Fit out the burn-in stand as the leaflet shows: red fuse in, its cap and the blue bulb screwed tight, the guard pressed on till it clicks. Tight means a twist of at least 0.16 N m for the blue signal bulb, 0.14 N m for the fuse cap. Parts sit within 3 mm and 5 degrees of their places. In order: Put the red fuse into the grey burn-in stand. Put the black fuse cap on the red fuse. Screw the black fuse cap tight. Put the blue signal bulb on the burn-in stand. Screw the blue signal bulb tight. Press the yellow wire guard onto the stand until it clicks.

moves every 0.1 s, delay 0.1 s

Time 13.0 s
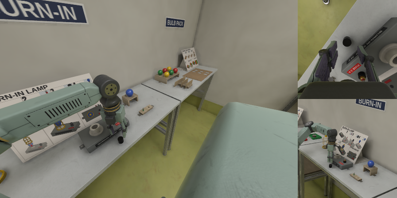C534 R465602327500600500400500497050e407549258

R500504500500484499500
hold
R500500500
hold
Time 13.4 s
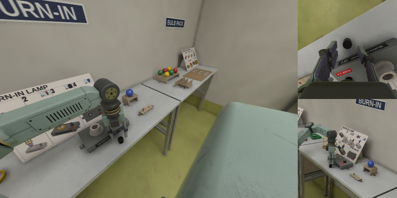C534 R465605327500600500405500467050e406552259

R500504500
R500511500
R500517499
R500518499
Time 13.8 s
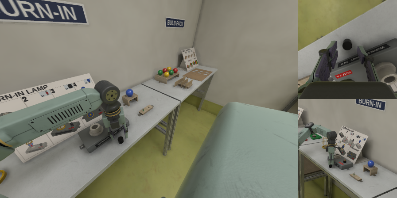C534 R465609327500600500405500468050e405554259

R500515500
R500512500
R500508500
hold
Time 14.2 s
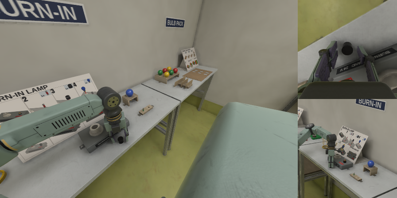C534 R465614327500600500405500468050e405556259

hold
hold
R500500500500500500465
hold
hold
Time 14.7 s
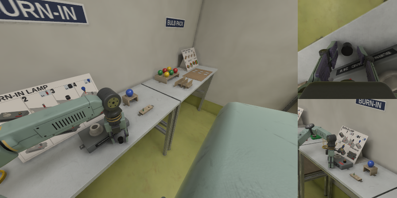C534 R465614327500600500405500468047e405556259

hold
hold
hold
hold
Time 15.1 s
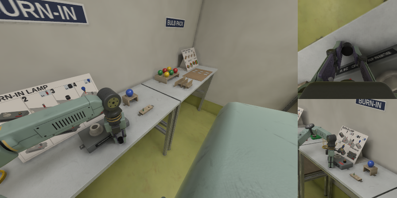C534 R465614327500600500405500468026e405556259

hold
hold
hold
R500495500500495500500
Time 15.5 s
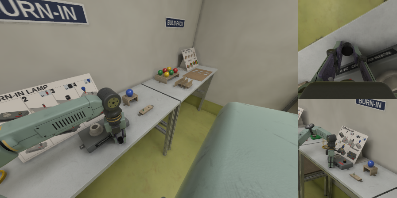C534 R465614327500600500405500468026e405556259

R500487500500487500500
R499478502500475500500e506483498
R498471506500462500500e505489503
R495466514500454500500e507487507
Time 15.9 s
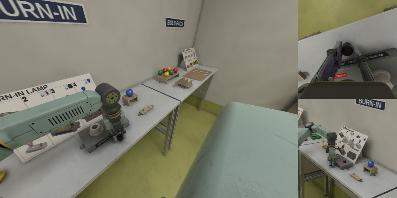C534 R465606328500600501421500439026e406551258

R491464525499450500500e508490516
R486469535499451500500e512485520
R484476543500451500500e512491526
R483483545501451501500e512493527
